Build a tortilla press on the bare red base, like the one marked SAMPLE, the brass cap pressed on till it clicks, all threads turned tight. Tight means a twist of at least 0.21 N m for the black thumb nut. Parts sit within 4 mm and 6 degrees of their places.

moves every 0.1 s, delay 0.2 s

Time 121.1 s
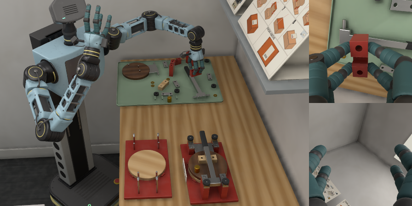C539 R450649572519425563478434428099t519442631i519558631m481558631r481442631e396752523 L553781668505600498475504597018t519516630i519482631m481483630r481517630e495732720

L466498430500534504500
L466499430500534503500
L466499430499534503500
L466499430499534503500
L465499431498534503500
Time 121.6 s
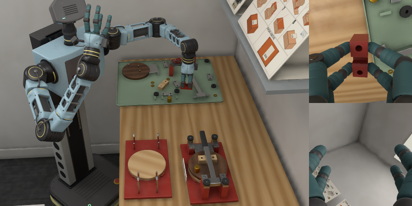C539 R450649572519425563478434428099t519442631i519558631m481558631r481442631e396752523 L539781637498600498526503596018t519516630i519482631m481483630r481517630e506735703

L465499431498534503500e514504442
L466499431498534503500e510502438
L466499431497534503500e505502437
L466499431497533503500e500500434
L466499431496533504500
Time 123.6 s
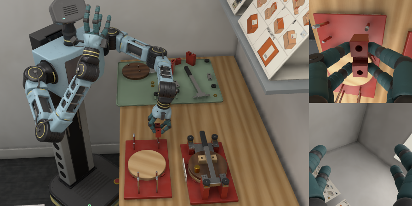C539 R450649571519425563478434428099t519442631i519558631m481558631r481442631e396752523 L505785562484599499599516505018t519516630i519482631m481483630r481517630e502738639

L500499502
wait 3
L499508505500502496500
L499517509501504492500
L499520509
L499517505500502496500e501504503
L499513502
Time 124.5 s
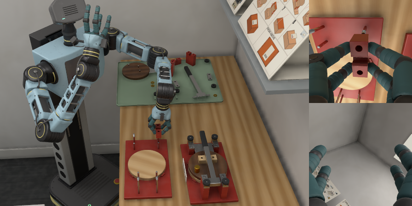C539 R450649571519425563478434428099t519442631i519558631m481558631r481442631e396752523 L505790564490600500599510502018t519516630i519482631m481483630r481517630e503740641

L499511501
L499511501
L500512502
L500512502
L500510501
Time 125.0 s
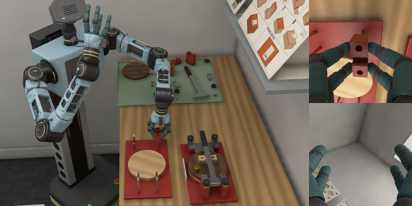C539 R450649571519424563478434428099t519442631i519558631m481558631r481442631e396752523 L505796564491600500600509501018t519516630i519482631m481483630r481517630e503742641

L499506501
hold
hold
hold
L499512501
L500524501t500479490r500468482
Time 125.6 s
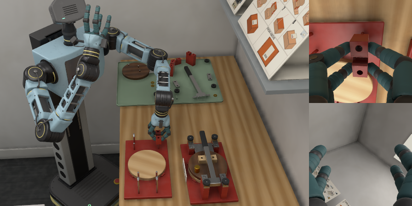C539 R450649571519425563478434428099t519442631i519558631m481558631r481442631e396752523 L505799564491600500600509501018t519516630i519482631m481483630r481517630e503743641

L499527501
L499521501
L499512502
L499505502
hold
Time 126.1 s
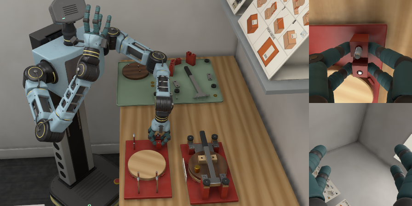C539 R450649571519424563478434428099t519442631i519558631m481558631r481442631e396752523 L505808564491600500600509501018t519516630i519482631m481483630r481517630e502748641

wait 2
Lt500484493i500525488m500524489r500475488
Lt500494498i500509497m500509497r500491497
Lt500501500i500499500m500499500r500501500
Lt500503500i500497500m500497500r500503500
Lt500505500i500495500m500495500r500505500
Lt500507500i500494500m500494500r500506500
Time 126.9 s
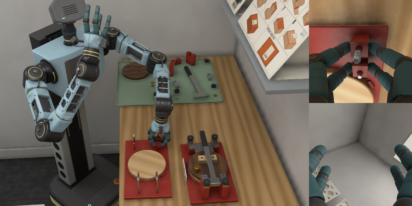C539 R450649571519425563478434428099t519442631i519558631m481558631r481442631e396752523 L505808565491600500600509501023t519518631i519480631m481481631r481520631e502748641

Li500496500r500504500
hold
L499497501
L500483501
L500467503500499500500t500501500i500499500m500498500r500501500
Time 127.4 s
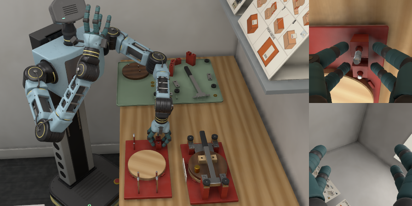C539 R450649571519425563478434428099t519442631i519558631m481558631r481442631e396752523 L505808565491600500600509501034t519525631i519475631m481476631r481525631e502748641

L502455516500495500500e513479514
L504453532501490500500e518482528
L507467552502485500500e522488548
L510483566502480500500
L512495575502477500500
